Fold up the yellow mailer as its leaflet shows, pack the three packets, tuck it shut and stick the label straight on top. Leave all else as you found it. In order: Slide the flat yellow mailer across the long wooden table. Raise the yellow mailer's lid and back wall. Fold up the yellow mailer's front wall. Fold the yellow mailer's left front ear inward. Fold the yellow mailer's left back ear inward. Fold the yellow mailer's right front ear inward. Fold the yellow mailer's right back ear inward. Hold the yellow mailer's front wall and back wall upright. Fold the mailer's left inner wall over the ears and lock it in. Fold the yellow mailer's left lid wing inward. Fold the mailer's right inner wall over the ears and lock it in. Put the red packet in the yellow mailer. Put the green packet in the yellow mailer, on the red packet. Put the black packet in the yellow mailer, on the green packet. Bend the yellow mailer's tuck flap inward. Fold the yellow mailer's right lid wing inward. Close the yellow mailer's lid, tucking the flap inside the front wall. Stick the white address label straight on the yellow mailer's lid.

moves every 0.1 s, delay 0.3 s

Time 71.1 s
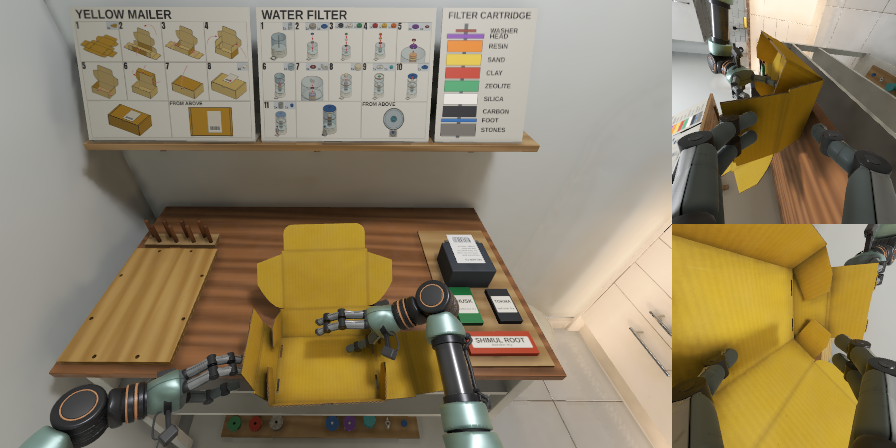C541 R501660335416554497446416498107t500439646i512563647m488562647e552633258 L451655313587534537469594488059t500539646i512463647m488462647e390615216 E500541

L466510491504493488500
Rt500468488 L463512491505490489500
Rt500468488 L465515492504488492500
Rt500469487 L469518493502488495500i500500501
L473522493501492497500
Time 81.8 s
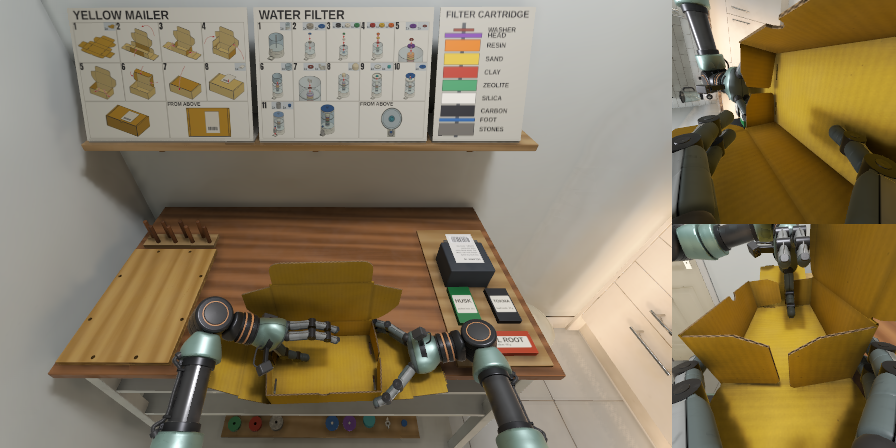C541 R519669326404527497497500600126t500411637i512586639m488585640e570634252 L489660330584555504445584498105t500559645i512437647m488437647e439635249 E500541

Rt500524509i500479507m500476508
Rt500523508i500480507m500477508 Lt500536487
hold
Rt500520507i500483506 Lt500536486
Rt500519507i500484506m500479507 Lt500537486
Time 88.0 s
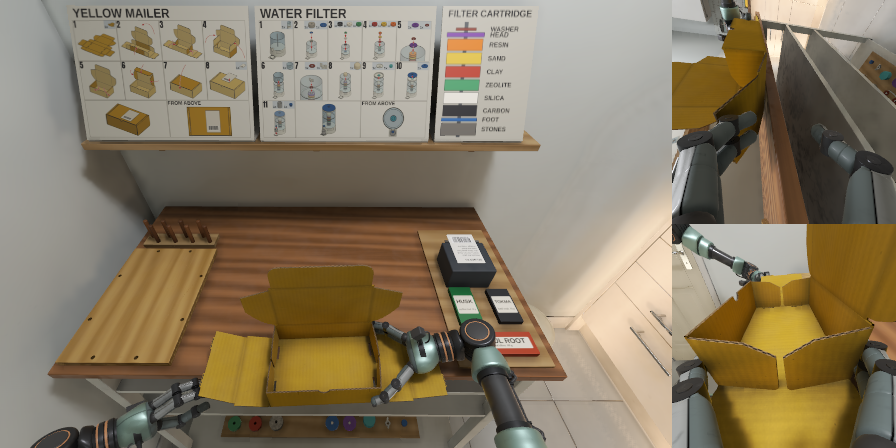C541 R519668326404528496496501600126t500415639i512578643m488579643e571634251 L429677309583525549478597487060t500539645i512462647m488462647e392617216 E500541

Rt500521508i500487505m500480507 L526468501500501501500
Rt500520508i500488505 L530472505499507502500
Rt500519508i500489505m500481507 L531476509499513502500i500501500m500501500
L530485515502513495500i500500499
Rt500518508m500481507 L529493518505511486500i500499500
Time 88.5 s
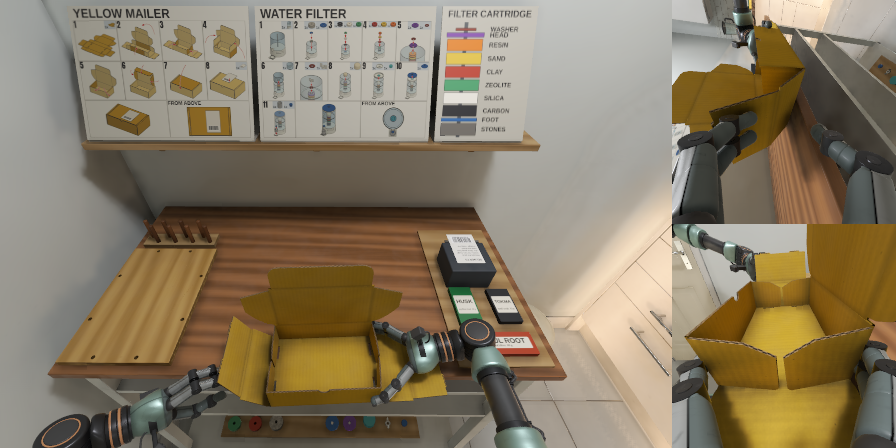C541 R519668326404528496496501600126t500415639i512579643m488579643e571634251 L442662310584527548476596487059t500539645i512463647m488462647e388612210 E500541

Rt500517507i500489504m500482506 L529498520507509480500t500496500i500501501m500503500
Rt500516507m500483506 L527498518507508480500t500498500i500497501m500502500
Ri500489504 L519498512505505487500i500496502
Rt500520508i500486505m500481506 Li500494502
Rt500524509i500483506m500478507 L502499500501500499500i500494502
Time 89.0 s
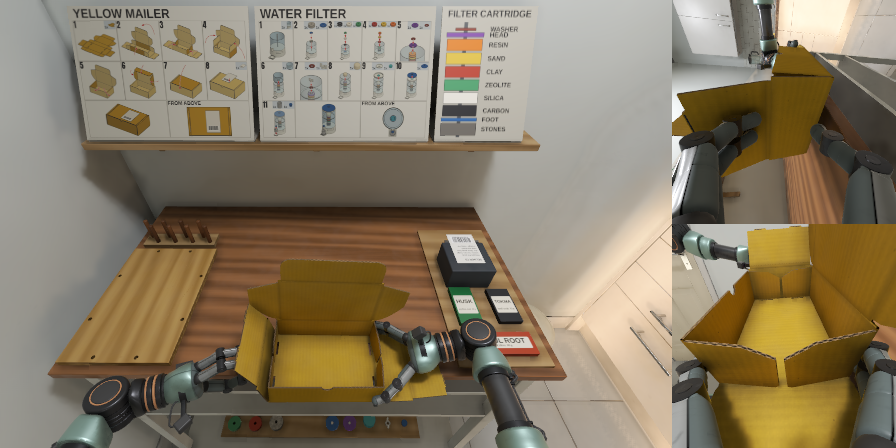C541 R519668326404527496496501600126t500415639i512580642m488580643e571633251 L456656317595508531493600497054t500537645i512468645m488463647e401625222 E500541

Rt500525509i500482507m500476507
Rt500528510i500480508m500473508
Rt500529510i500479508m500472508 L500499498499499502500t500502500i500495500m500499500
Ri500478508 L492500493497497508500
Rt500522509i500484507m500479507 L483501486495495515500i500495500m500498500
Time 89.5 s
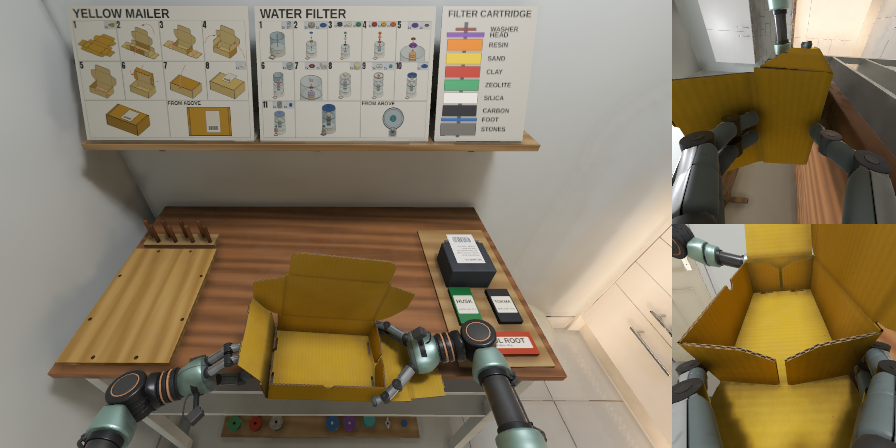C541 R519669326404527497497501600126t500415639i512580641m488580643e571634251 L459656319596498528502600500055t500537645i512464647m488464647e409630228 E500541

Rt500507504i500495503m500493503 L477502482494494519500i500495500m500499500
Rt500500499i500502499m500501499 L476502482494493518500
Rt500499499i500502498m500502499 L476507485496491513500
L478511487498490506500
L479515489500490500500i500500501
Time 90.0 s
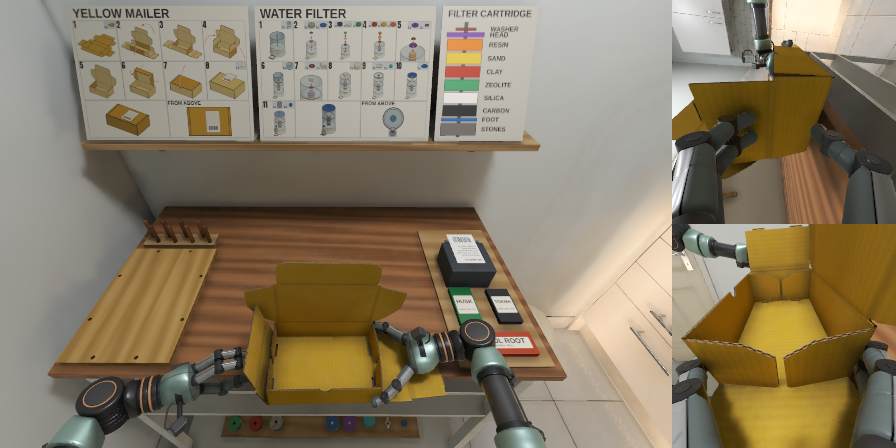C541 R519668326404527496496501600126t500414639i512580642m488580643e571634251 L452657315592520534481598492060t500538645i512460647m488463647e399623220 E500541

Rt500502501 L480516491501490498500i500501500
L486511494502493498500
Rt500500501i500506497 L494505497501497499500i500502500
Rt500503502i500502499m500496502 Li500502500
Rt500508504i500498501m500492503
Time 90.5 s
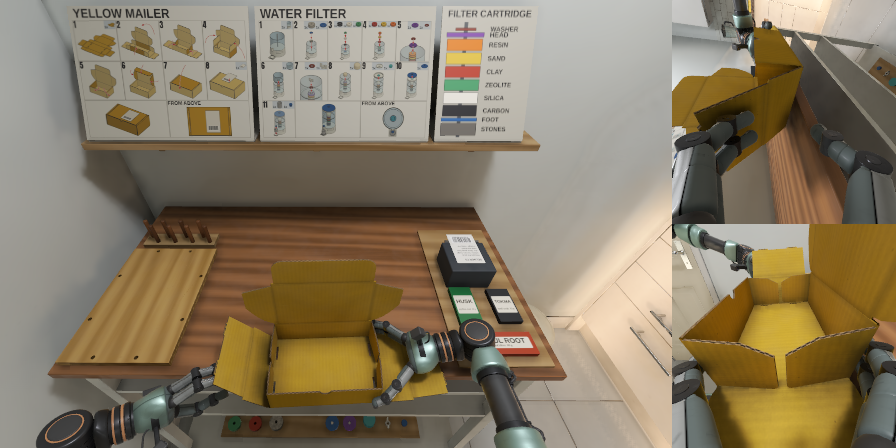C541 R519669326404528496496500600126t500412637i512582640m488582642e571634251 L440664309584527548477596486060t500538645i512460647m488463647e388613211 E500541

Rt500510505i500495503m500491504
Rt500506503i500497502m500493503 Li500501500
Rt500505503m500493503
hold
Rt500504502i500501500m500494503 L501499499
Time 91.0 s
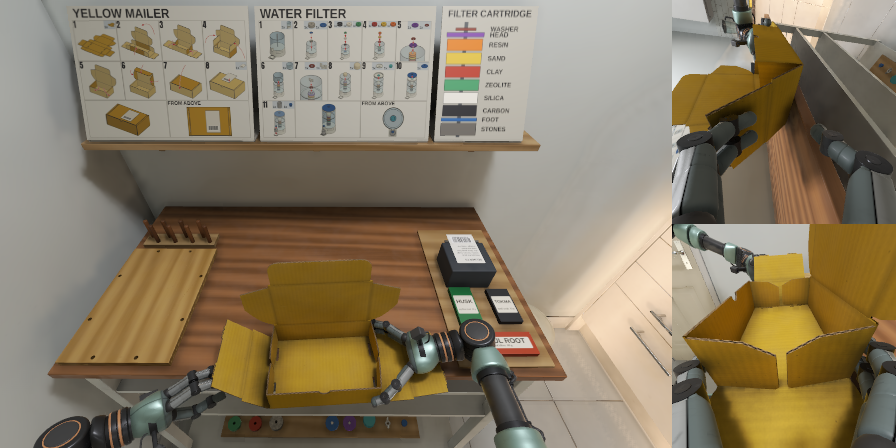C541 R519669326404528496496500600126t500414638i512583640m488581642e571634251 L440664309583526549478597487059t500538645i512462647m488463647e388612210 E500541

R501500499t500502501m500495502
Rt500501501i500502500m500497502
Rt500499500i500502499 Li500499500
Rm500498502
Ri500502499m500498501
Rt500501500i500502499
Rt500501500
